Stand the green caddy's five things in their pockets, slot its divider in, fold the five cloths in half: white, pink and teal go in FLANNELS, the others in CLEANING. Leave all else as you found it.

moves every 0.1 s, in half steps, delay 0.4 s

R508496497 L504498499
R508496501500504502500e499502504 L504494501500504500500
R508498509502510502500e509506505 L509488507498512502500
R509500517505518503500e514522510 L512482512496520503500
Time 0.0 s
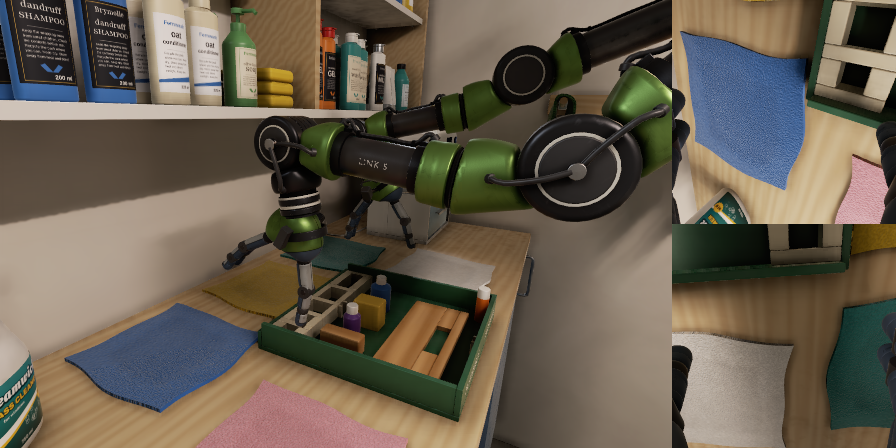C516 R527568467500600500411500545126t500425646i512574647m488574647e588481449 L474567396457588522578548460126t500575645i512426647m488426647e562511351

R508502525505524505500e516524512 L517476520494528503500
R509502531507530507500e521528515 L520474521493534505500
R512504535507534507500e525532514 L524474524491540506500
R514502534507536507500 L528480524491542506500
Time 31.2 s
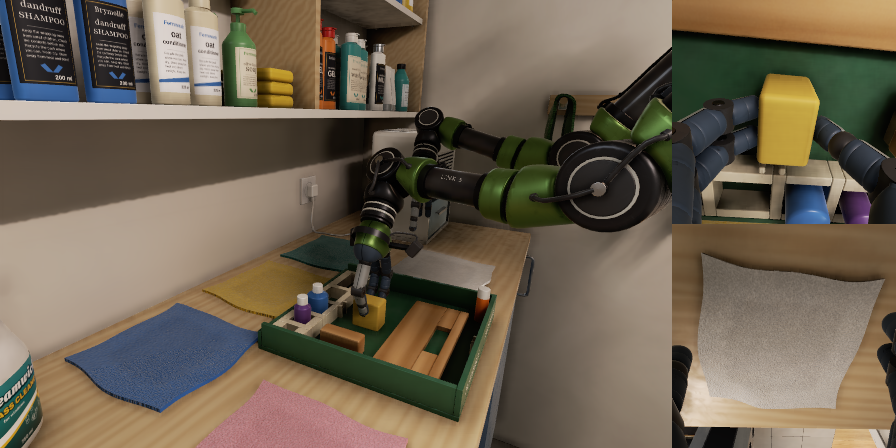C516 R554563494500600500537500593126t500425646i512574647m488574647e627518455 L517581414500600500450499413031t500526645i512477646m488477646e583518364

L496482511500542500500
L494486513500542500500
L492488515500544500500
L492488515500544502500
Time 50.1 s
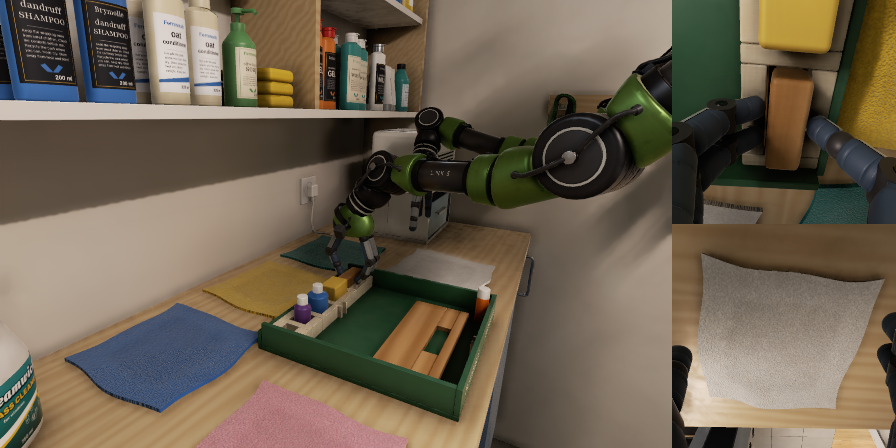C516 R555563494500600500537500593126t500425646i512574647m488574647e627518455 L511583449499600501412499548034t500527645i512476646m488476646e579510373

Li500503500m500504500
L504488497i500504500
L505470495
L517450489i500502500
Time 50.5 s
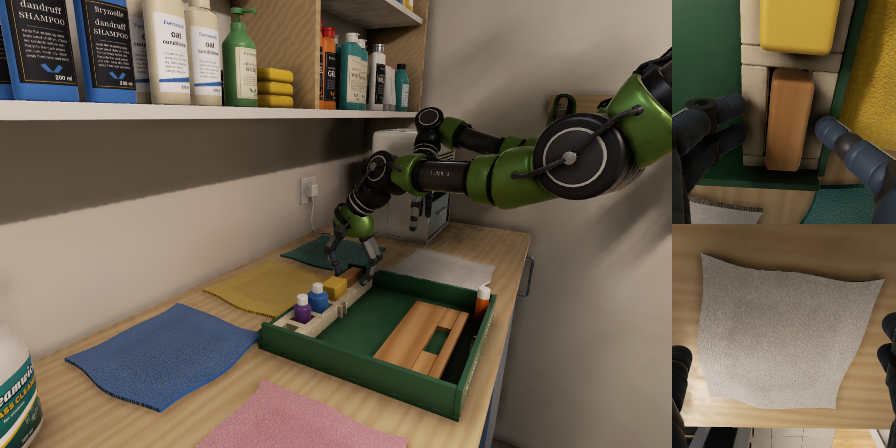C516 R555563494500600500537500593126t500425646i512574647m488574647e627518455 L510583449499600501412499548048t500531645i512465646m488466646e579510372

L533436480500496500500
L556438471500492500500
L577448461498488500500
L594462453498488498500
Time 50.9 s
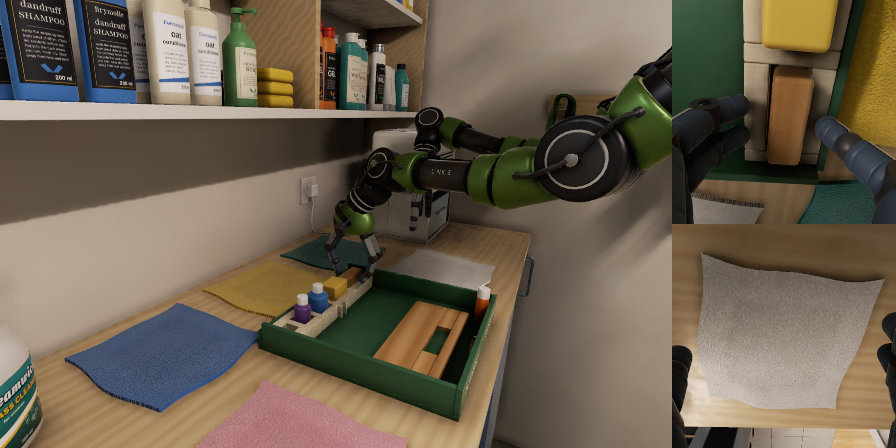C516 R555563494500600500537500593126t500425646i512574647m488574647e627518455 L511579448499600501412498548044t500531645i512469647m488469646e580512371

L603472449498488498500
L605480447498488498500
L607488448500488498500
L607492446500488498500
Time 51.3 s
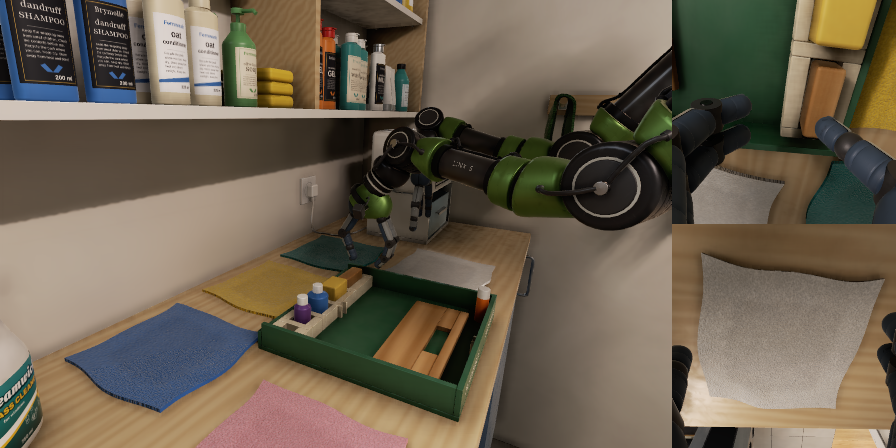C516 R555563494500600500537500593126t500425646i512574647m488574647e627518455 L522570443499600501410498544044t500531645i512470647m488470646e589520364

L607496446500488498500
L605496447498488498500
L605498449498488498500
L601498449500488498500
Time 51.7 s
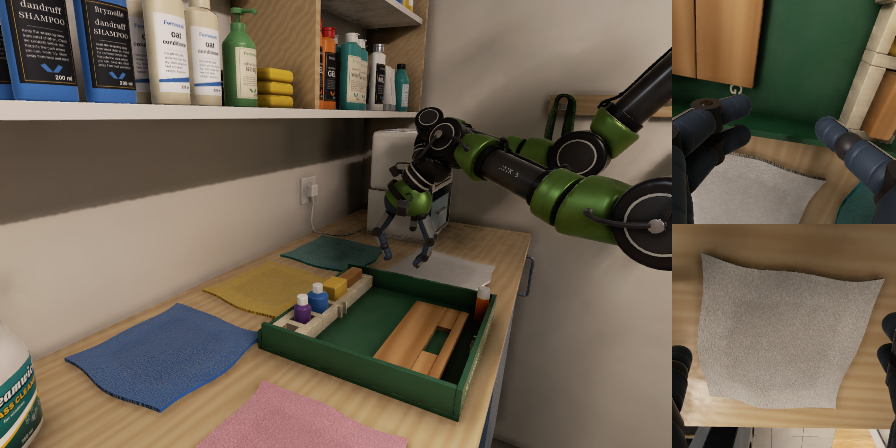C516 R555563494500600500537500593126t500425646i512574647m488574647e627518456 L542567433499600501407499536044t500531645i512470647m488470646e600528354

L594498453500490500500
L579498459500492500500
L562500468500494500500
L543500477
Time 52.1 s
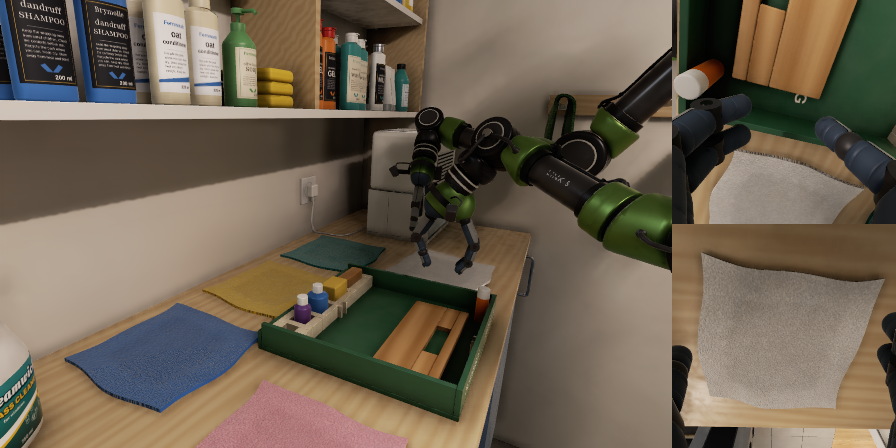C516 R555563494500600500537500593126t500425646i512574647m488574647e627518456 L557567426499600500405499531044t500531645i512470647m488470646e609532344

L524500488500498498500
hold
hold
hold
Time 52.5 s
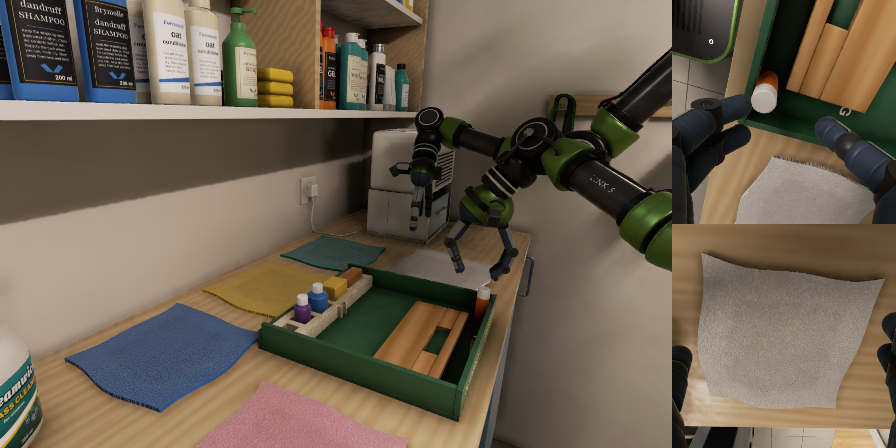C516 R555563494500600500537500593126t500425646i512574647m488574647e627518456 L570567420499600501404499526044t500531645i512470647m488470646e614534336

hold
L502506498
L504514497
L504526497
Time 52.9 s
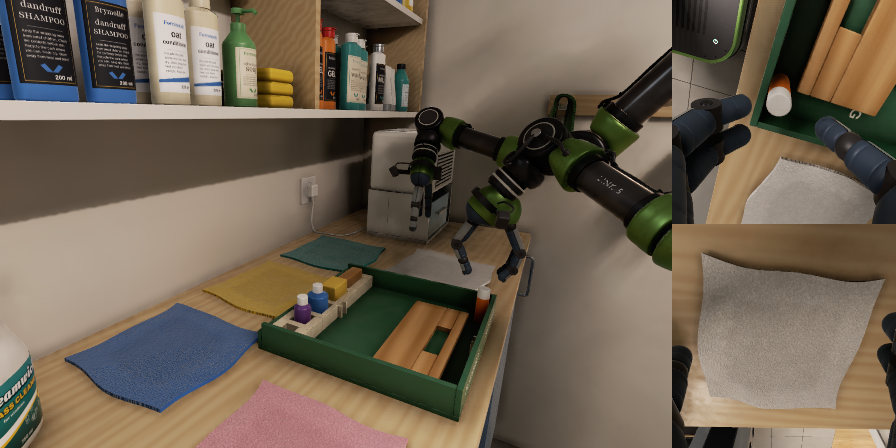C516 R554563494500600500537500593126t500425646i512574647m488574647e627518456 L570567420500600500404500526044t500531645i512470647m488470646e614534336

L504534497500498500500
L502540498
L502540498
L502534498500500500500
L502524498
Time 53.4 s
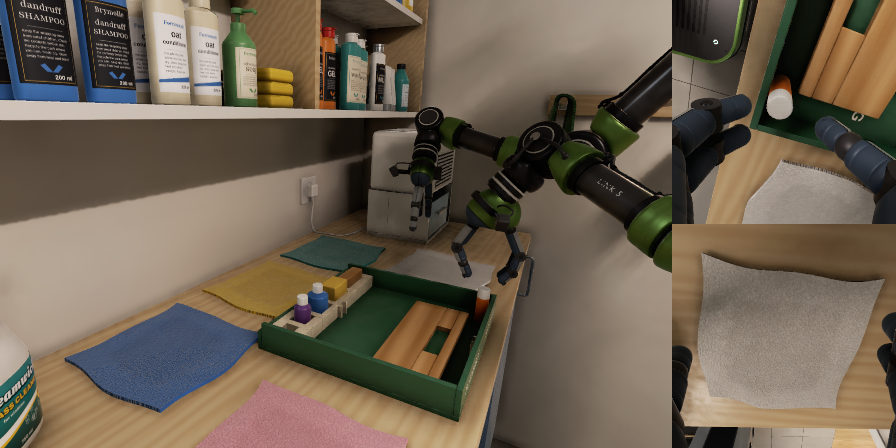C516 R555563494500600500537500593126t500425646i512574647m488574647e627518456 L570571420500600500403500526044t500531645i512470647m488470646e614534335

L502514498
hold
hold
hold
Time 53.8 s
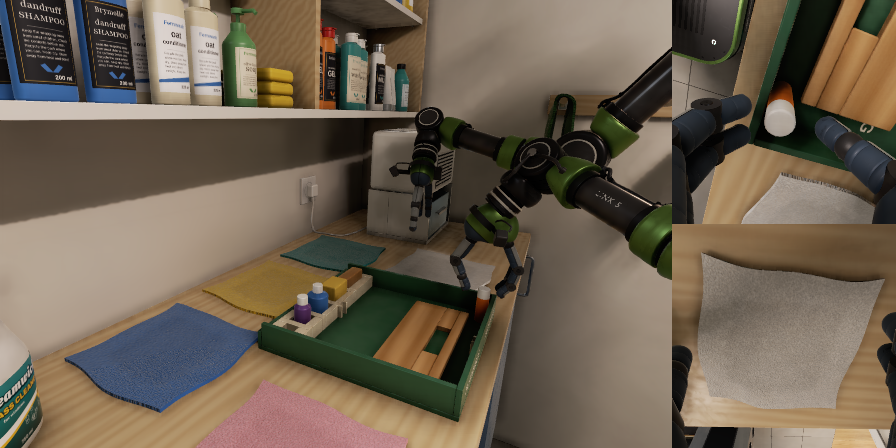C516 R555563494500600500537500593126t500425646i512574647m488574647e627518456 L570576420500600500403500525044t500531645i512470647m488470646e615534334

Lt500496500i500504500m500504500
Li500505500m500505500
Lt500496500i500505500
Lt500496500i500505500m500505500
Lt500496500i500505500m500505500
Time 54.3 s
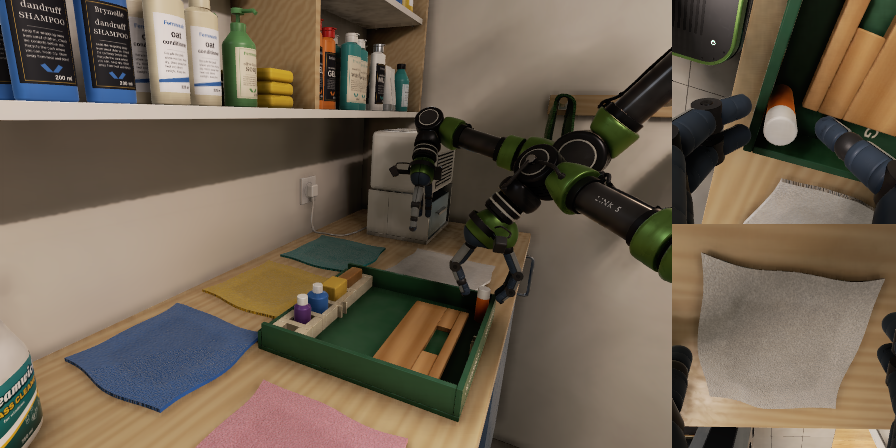C516 R555563494500600500537500593126t500425646i512574647m488574647e627518456 L571578420500600500403500526042t500530645i512470647m488470646e615534334

Lt500496500i500505500
Lt500496500i500505500m500505500
Lt500496500i500505500m500505500
Lt500496500i500505500
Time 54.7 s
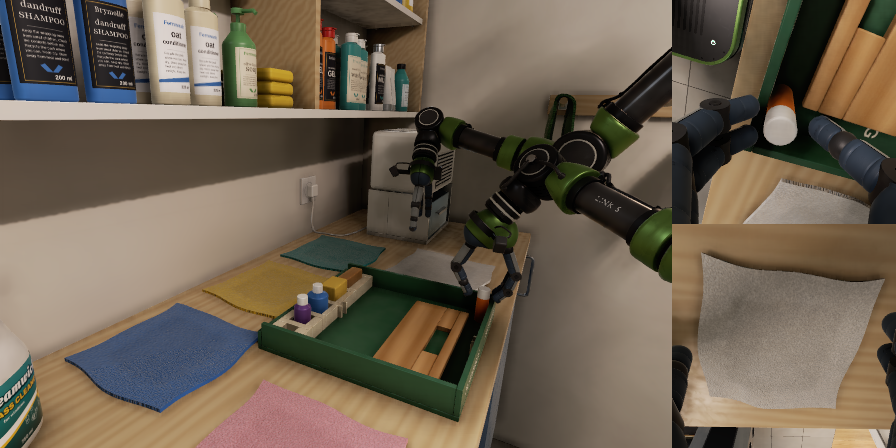C516 R555563494500600500537500593126t500425646i512574647m488574647e627518456 L571578420500600500403500526030t500524645i512477647m488477646e615534334

Lt500496500i500505500m500505500
Lt500496500i500505500m500505500
Lt500496500i500505500
Lt500501500i500501500m500505500
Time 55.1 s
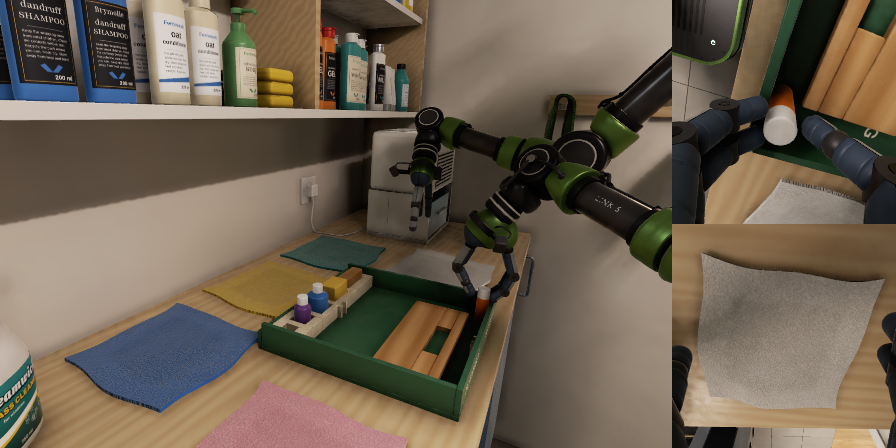C516 R555563494500600500537500593126t500425646i512574647m488574647e627518456 L571578420500600500403500526021t500520645i512482647m488481646e615534334

Lm500505500
Lt500497499i500503499m500501499
Lt500491497i500506498m500502498
Lm500501499
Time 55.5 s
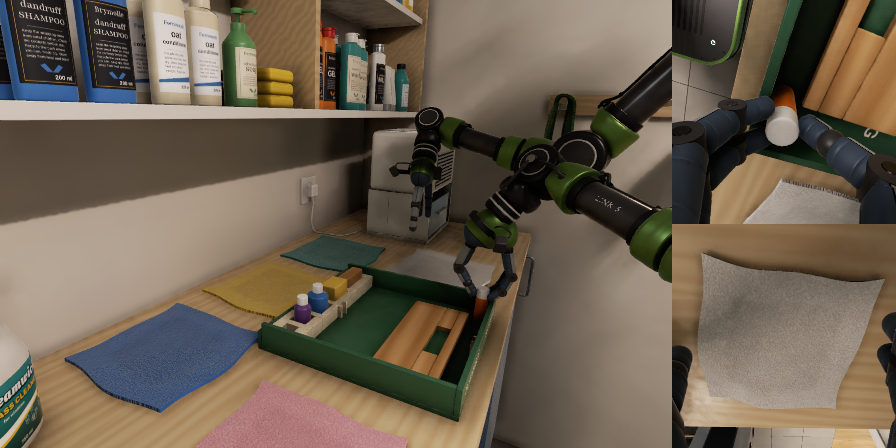C516 R555563494500600500537500593126t500425646i512574647m488574647e627518456 L571578420500600500403500526015t500518646i512485647m488486647e615534334

Li500506498m500504499
Li500507498
Lm500506498
Lt500493498
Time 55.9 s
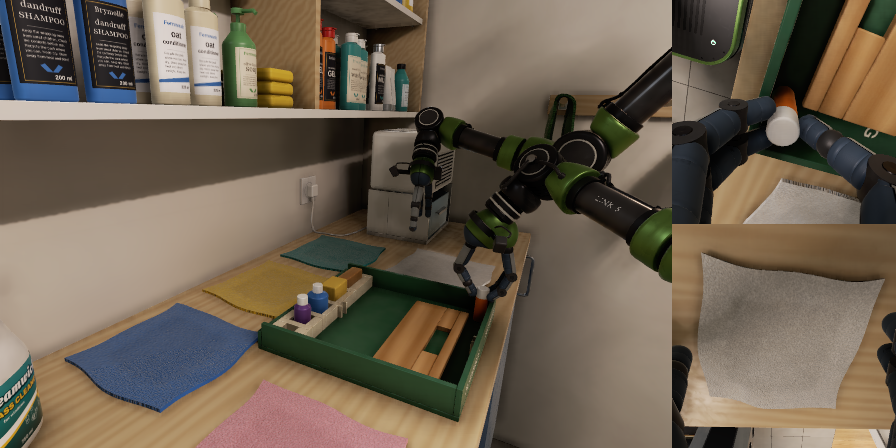C516 R555563494500600500537500593126t500425646i512574647m488574647e627518456 L571578420500600500403500526013t500516645i512486647m488486646e615534334

Li500507497
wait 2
L499482496
L493466495
L476452488
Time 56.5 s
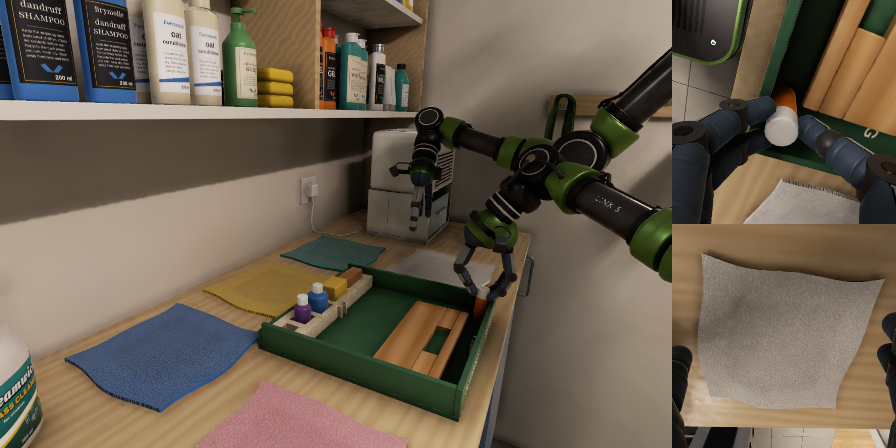C516 R555563494500600500537500593126t500425646i512574647m488574647e627518456 L571578420500600500403500526013t500516645i512486647m488487646e615534334

L458452480
L436460468
L421472460
L410480456
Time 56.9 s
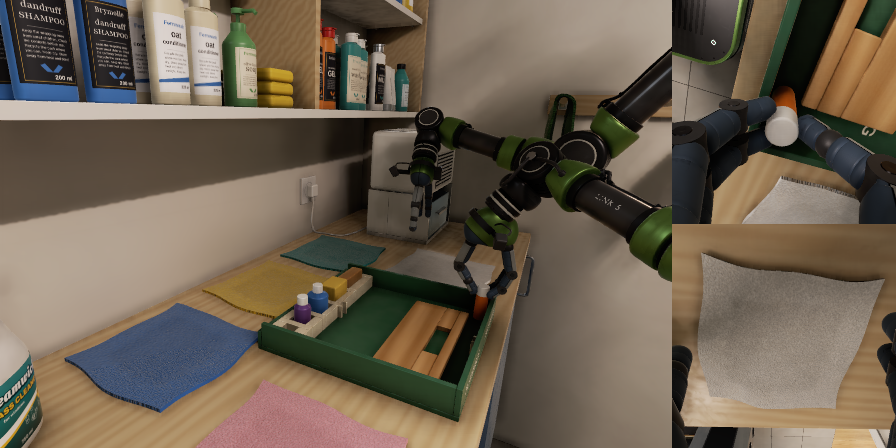C516 R555563494500600500537500593126t500425646i512574647m488574647e627518456 L569573419500600500403500526013t500516645i512486647m488487646e614534334

L408486454
L408488454
L408492454
L408494456
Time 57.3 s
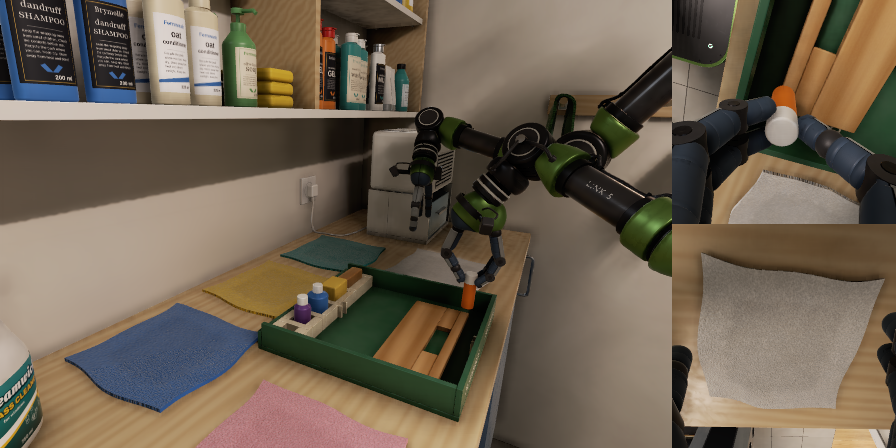C516 R555563494500600500537500593126t500425646i512574647m488574647e627518456 L559568415500600500403500526013t500516645i512486647m488487646e612534335

L406496458
L405496461
L403496463
L405498463
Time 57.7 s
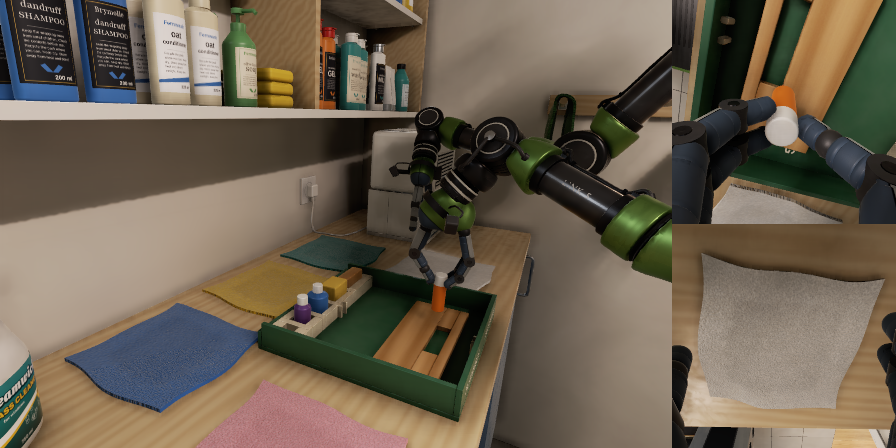C516 R555563494500600500537500593126t500425646i512574647m488574647e627518456 L541567407500600500403500526013t500516645i512486647m488487646e609534336

L405498463
L405498461
L405500463
L404500467
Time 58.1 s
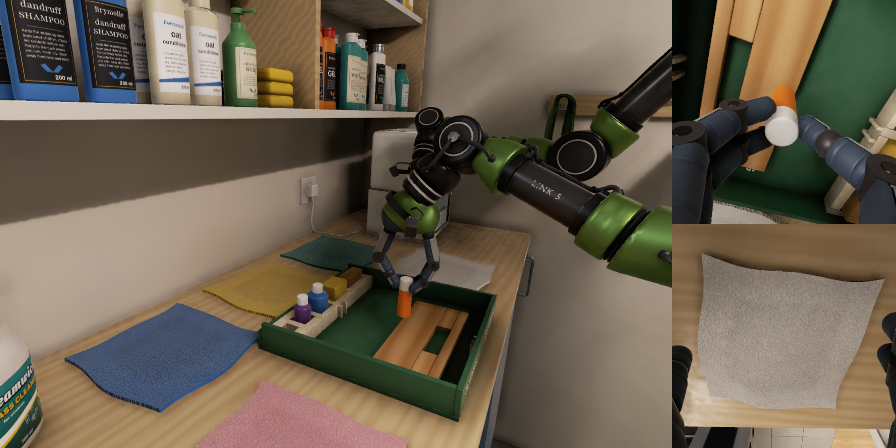C516 R555563494500600500537500593126t500425646i512574647m488574647e627518456 L527566401500600500403500526013t500516645i512486647m488487646e602532338

L403500473
L401500488i500508497
L401502502t500491497m500506498
L411504514i500509496m500507497
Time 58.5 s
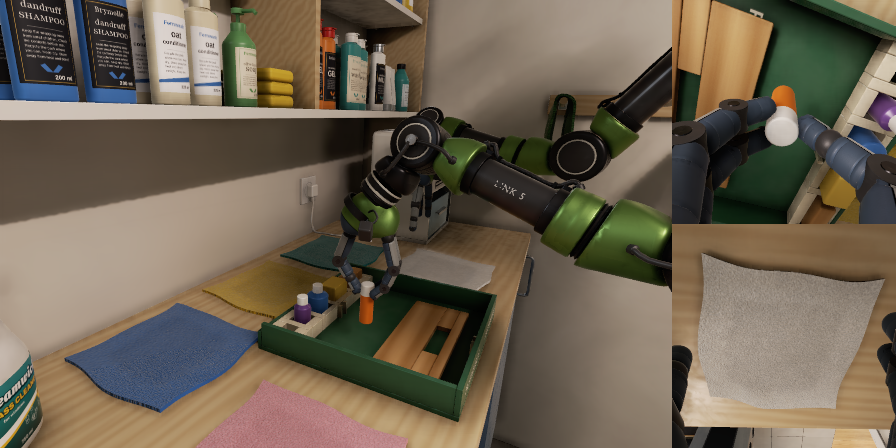C516 R555563494500600500537500593126t500425646i512574647m488574647e627518456 L508567395500600500403500526012t500516645i512486647m488487646e594530341

L423508523
L443512521
L460514517t500491497i500509497
L479512509
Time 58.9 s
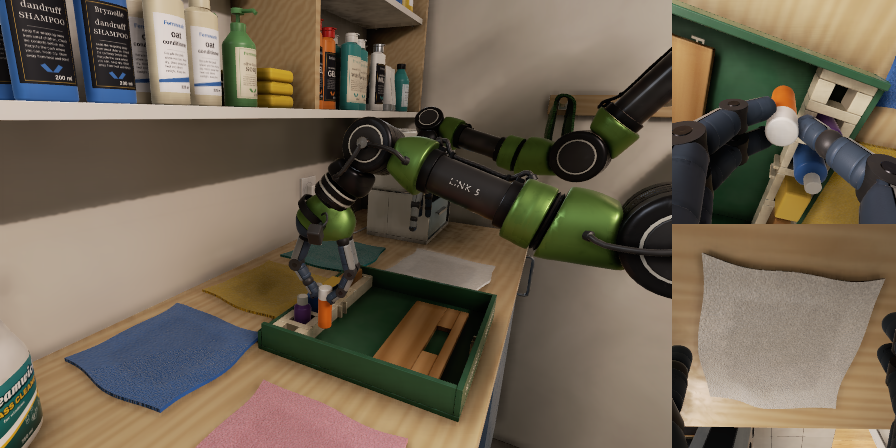C516 R554563494500600500537500593126t500425646i512574647m488574647e627518455 L493567394501600500403501526012t500516645i512486647m488487646e581524345

hold
Lt500492497i500508497m500505498
Lt500494498i500507498m500504499
L502498498
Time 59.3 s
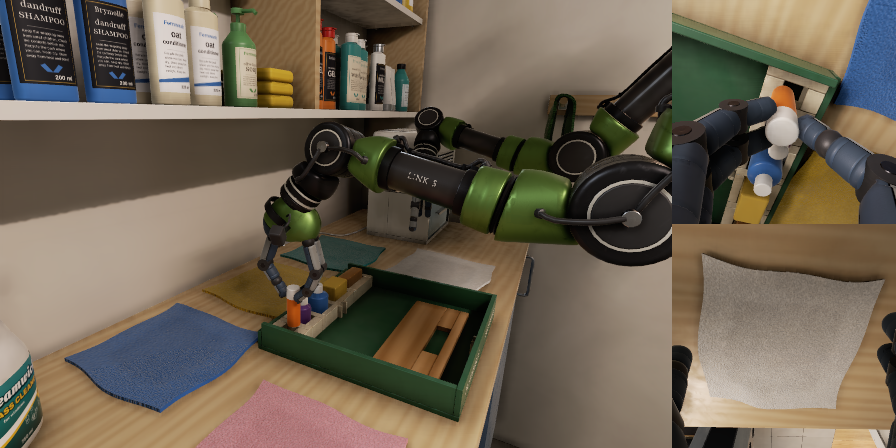C516 R554563494500600500537500593126t500425646i512574647m488574647e627518455 L483569398500600500403501526012t500516645i512486646m488487646e574520349

hold
hold
L500500498
L500504500
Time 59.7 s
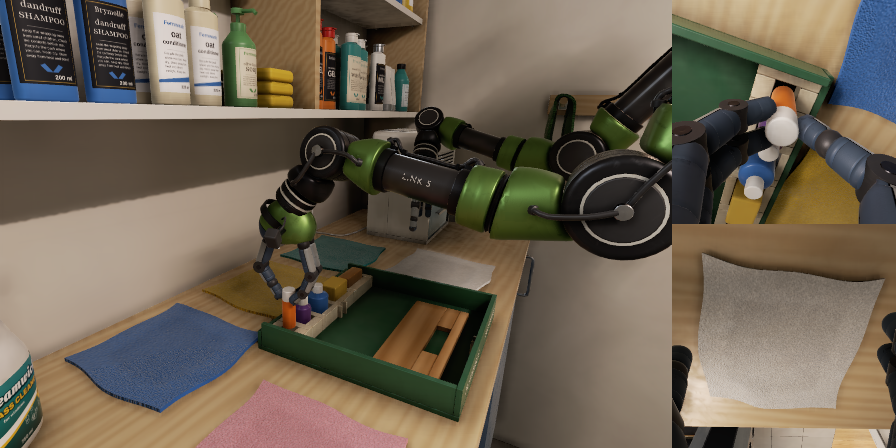C516 R555563494500600500537500593126t500425646i512574647m488574647e627518455 L483570398500600500403500526012t500516645i512486647m488487646e574519349

L500508500
L502510500
L502510498
L502512498
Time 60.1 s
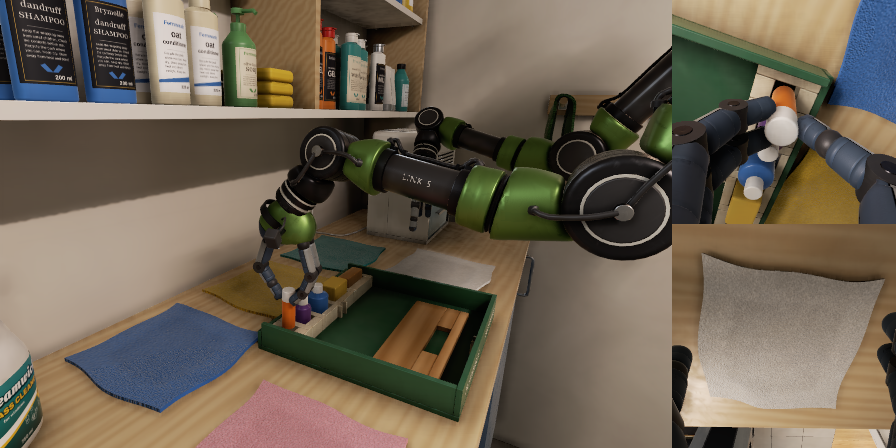C516 R554563494500600500537500593126t500425646i512574647m488574647e627518455 L482571398500600500403500526012t500516645i512486647m488487646e574519349

L502512498
L502512498
L502512500
L502512500
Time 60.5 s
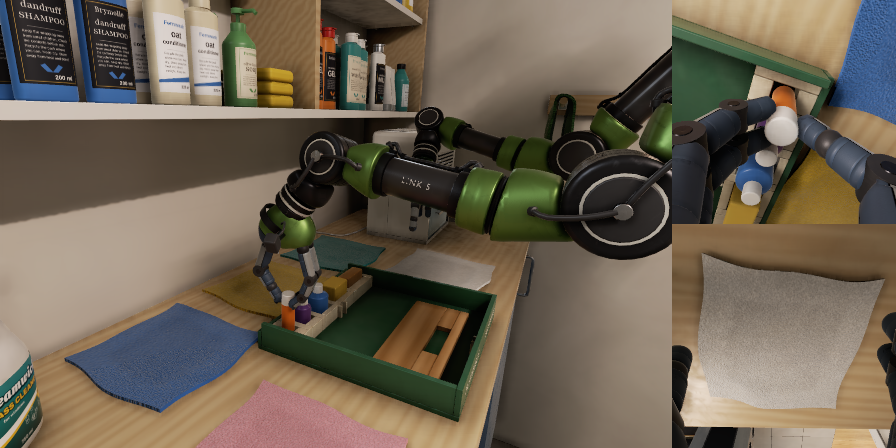C516 R554563494500600500537500593126t500425646i512574647m488574647e627518455 L482573398500600500403500526012t500516645i512486647m488487646e574519349

L502512500
L502510498
L502510498
L502508498
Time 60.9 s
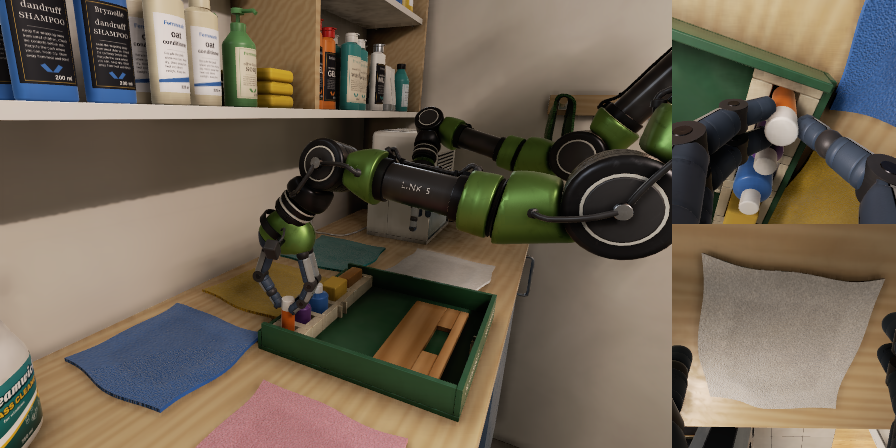C516 R554563494500600500537500593126t500425646i512574647m488574647e627518455 L482575398500600500403500526012t500516645i512486647m488487646e574519349

L502506498
L502504498
hold
hold
